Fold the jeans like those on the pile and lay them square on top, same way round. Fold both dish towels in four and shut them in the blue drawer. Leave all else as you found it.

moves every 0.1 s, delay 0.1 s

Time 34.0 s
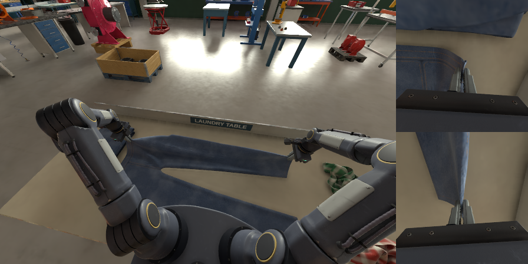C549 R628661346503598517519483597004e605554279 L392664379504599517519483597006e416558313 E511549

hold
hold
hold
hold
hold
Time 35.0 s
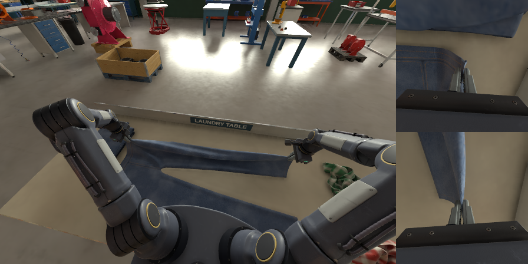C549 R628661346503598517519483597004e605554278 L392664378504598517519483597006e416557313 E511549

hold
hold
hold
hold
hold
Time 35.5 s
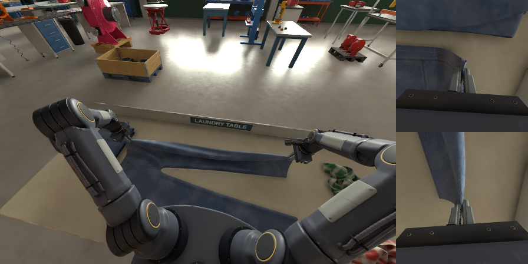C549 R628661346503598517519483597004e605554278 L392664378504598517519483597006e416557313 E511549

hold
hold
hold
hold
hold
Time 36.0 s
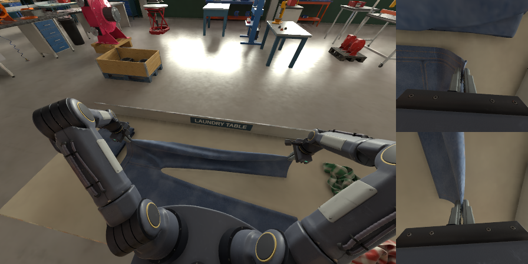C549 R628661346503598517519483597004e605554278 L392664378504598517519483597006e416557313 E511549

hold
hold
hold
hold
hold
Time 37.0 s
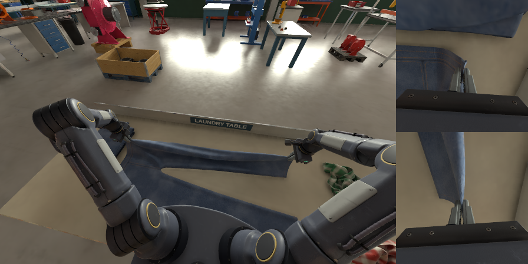C549 R628661346503598517519483597004e605554278 L392664378504598517519483597006e416557313 E511549

hold
hold
hold
R500495494503500499500 L498496498503500500500
R500491489506500499500 L497492497506500499500
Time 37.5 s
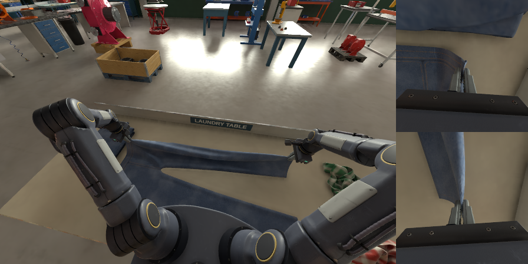C549 R628661346503598517519482597004e604553277 L392664378504598517519483597006e416557312 E511549

R499486482509500498500 L496487494509500499500
R499484478511501497500 L495484493512499498500
R499482475512501497500 L496483493513499498500
R498483476512500497500 L495484493512499498500
R499486481510500498500 L496486495510500499500
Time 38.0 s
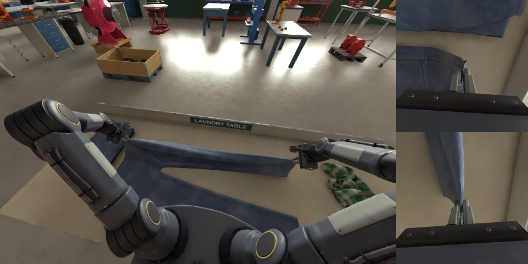C549 R627654337507594534519466592004e601545261 L391658376507594534518466592006e413551301 E511549

R500490487507500499500 L496490497507500499500
R501494493504500499500 L497493499505500500500
hold
hold
R502499498
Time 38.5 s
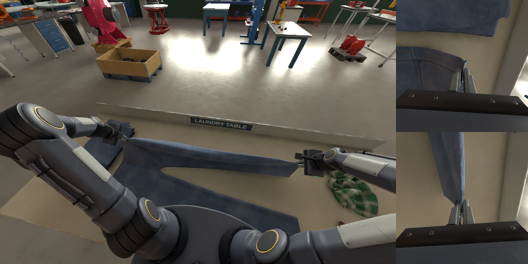C549 R626650332508591542518458589004e600543256 L391655375508591542518458589006e411550297 E511549

hold
hold
hold
B499500500
B490500500
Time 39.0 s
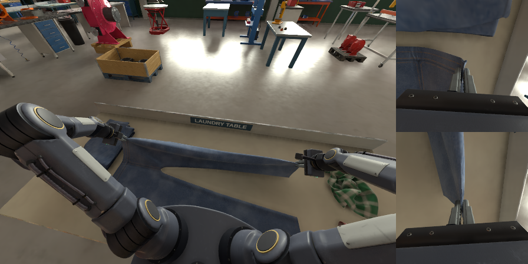C549 R626650332508591542518458589004e600543256 L391655374509591542518458589006e411550297 E511549

B476500500
L497497497 B459500499
B448500499
B442500499
B443500500
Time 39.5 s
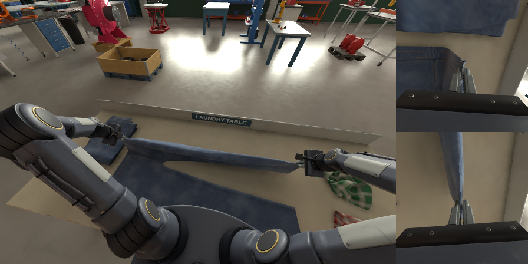C549 R626650331508591542518458589004e599542252 L391655374508590542518457589006e411550293 E511549

B450500499
B461500499
B475500499
hold
L498500503
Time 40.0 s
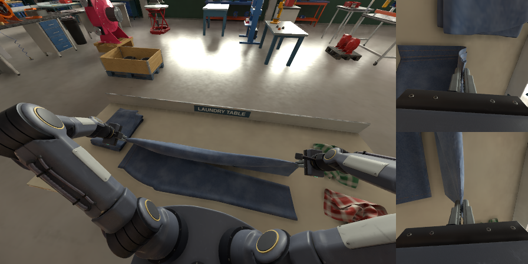C549 R626650333508590542518457589004e600543257 L391655375509590542518457589006e412550298 E511549

hold
hold
hold
R500499498500500500500 L500498498500500500500
L500499499
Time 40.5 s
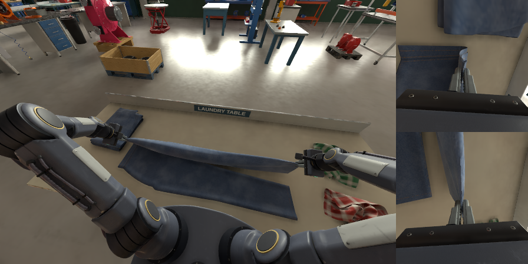C549 R626650332508591542518458589004e600543256 L391655374509591542518457589006e411550297 E511549

hold
hold
hold
hold
hold
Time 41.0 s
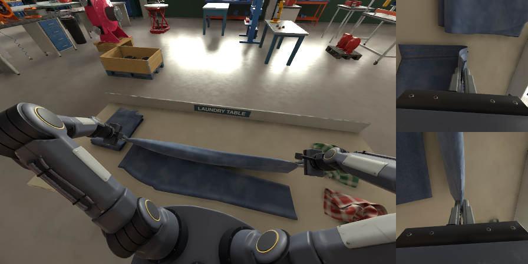C549 R626651332507591541518458589004e600543256 L391655374509591541518458589006e411550297 E511549

hold
hold
hold
hold
hold
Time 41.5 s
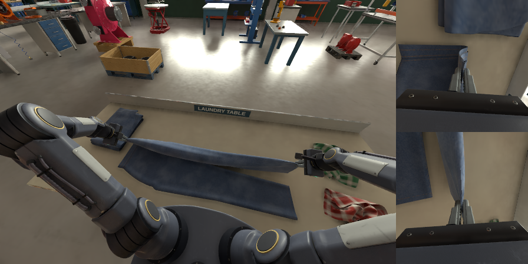C549 R626651332507591541518458589004e600543256 L391655374509591541518458589006e411550297 E511549

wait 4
R501499497
R500500492502500499500 L497499497503500500500
R498501485504500499500 L496501494505499500500
R496502476507500498500 L495503490506499500500
R495504471508500498500 L496504489507499499500
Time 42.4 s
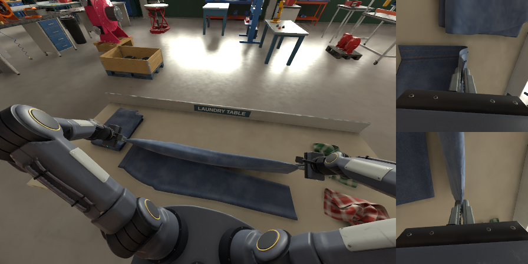C549 R625651327508589546517454587004e600542251 L391656372509589545517454587006e409550295 E511549

R495505472508500498500 L496504489508500499500
R496505477506500498500 L496504490507500499500
R497506479506500499500 L496505491506499499500
R497507480506500499500 L496506491506499499500
R497507478506501499500 L496506490506500499500
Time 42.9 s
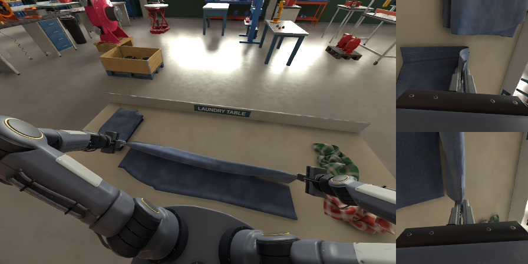C549 R622655316510583555516444581004e603544238 L390660368511583555516444581006e403552288 E511549

R497508478506501498500 L496507489506500499500
R496511476507500498500 L496510488507499499500
R496514474508500498500 L496512486508499499500
R496516472509500498500e516536448 L495513485509499499500
R495516474509501498500e511537451 L495513485509500499500
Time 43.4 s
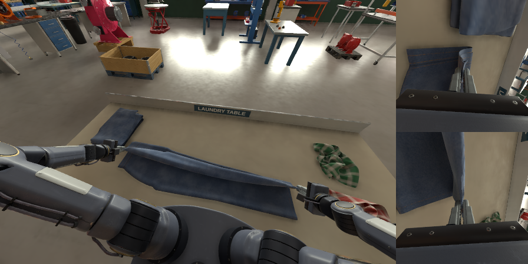C549 R620661304512576564514435574004e611556217 L389665362513575564514434574006e392560277 E511549

R495518476509501498500e508539453 L495515485509500499500
R495519477509501498500e504541455 L495516485509499499500
R495521478508500498500e500544456 L495516485509499499500
R495522478508500498500e495545457 L495517485508499498500
R496523480508500498500e495539467 L496517485508500499500
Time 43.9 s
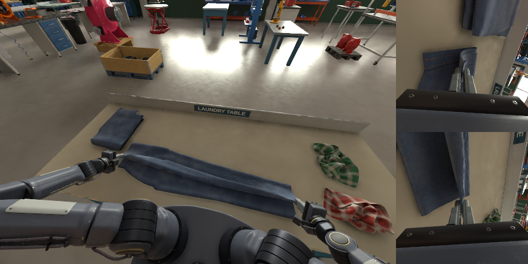C549 R617671293514565575512424564004e613578194 L387674354515565575512424564006e380578258 E511549

R497523482507501498500e498529481 L497517487508500499500
R496520487506500499500e501521490 L497514489506499499500
R497515491504500499500e501515494 L498510492505499499500
R498508495e500508497 L499506495
R500503498501500500500e500503499 L499502498
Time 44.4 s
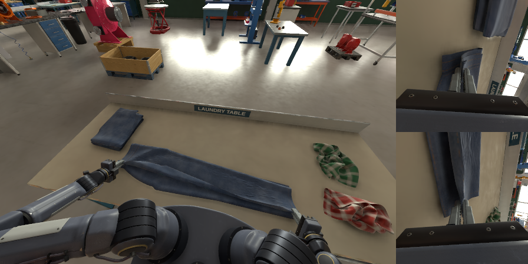C549 R615680286516558580511418557004e612588188 L386680350516557581511418556006e376594245 E511549

hold
hold
hold
hold
hold
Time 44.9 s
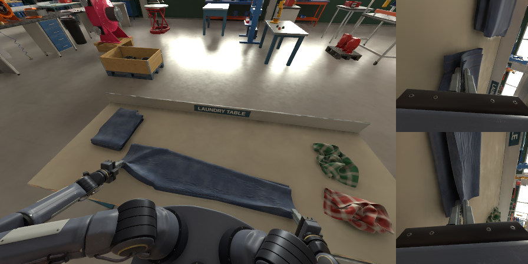C549 R616681286515557581511418556004e612588188 L386680349516557581511418556006e376593245 E511549

hold
hold
hold
hold
hold
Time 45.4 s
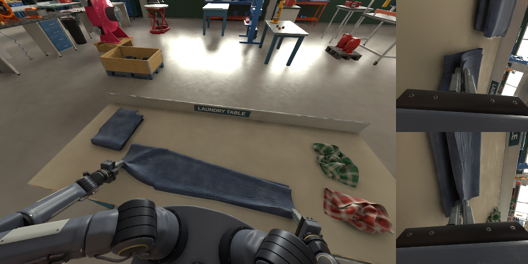C549 R616680286515557581511418556004e612588188 L386680349516557581511418556006e376593245 E511549

hold
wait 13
R500500500500500500520 L500500500500500500519
hold
hold
hold
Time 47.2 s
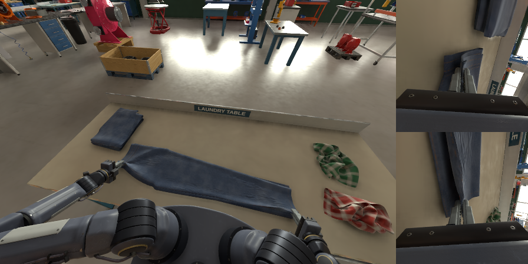C549 R615681286515557580511418556006e613588188 L386680349516557581511418556006e376593245 E511549

hold
hold
R500500499500500500505 L500499500500500500505
R500499498e499497501 L500499498
R499497495500500500503e500489505 L499498494
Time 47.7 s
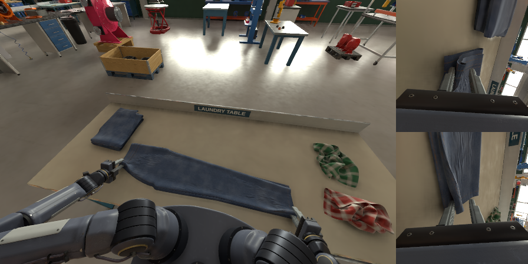C549 R615681286515557581511418556029e612588188 L386680349516557581511418556030e377593245 E511549

R498493488e499475512 L498493486
R496489483e496465516 L497487480500500500504
R496486483499501501500e494462519 L497483480499501501500
R497486487496502502504e494460524 L497483484496502502500
R499487492491503505500e495455536 L499484491491504505500
